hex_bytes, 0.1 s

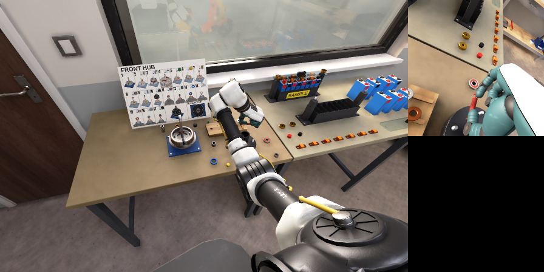R 206 550 587, -1 99 10, 100 0 6, 11, tips 17 28 107, 18 64 108, 6 44 69, -10 41 61, -21 40 55. Base. Head -27 46. Camera 653, 0 73 68, 100 0 0

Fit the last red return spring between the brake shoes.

7EF7A98018067FD7E4E7F800800800800800800800800800800800800800800800800800800800800
